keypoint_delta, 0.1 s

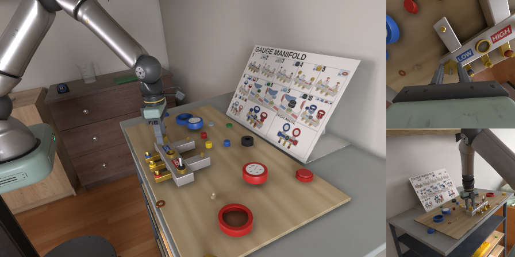R -145 376 681, 0 100 0, -7 0 -100, 31. Camera 439, -5 46 88, 99 11 0

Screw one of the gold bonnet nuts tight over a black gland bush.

R500502500519500483481500516
